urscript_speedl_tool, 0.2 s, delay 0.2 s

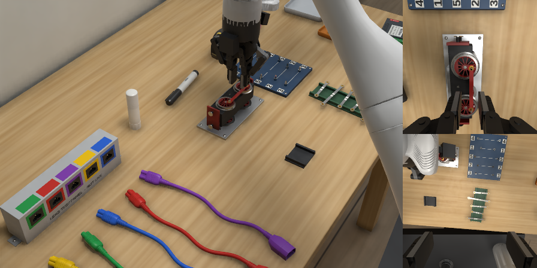R 241 441 984, 0 100 0, 50 0 87, 85. L 76 672 936, 0 100 0, 82 0 -58, 21. Camera 1584, 0 67 74, 100 0 0

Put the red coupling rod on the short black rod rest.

speedl(in_tool([0.000, 0.000, 0.000, 0.00, 0.00, 0.00]), a=5) # right
rq_move(0) # right
speedl(in_tool([-0.004, 0.001, 0.069, 0.00, 0.00, 0.00]), a=5) # left
rq_move(192) # left
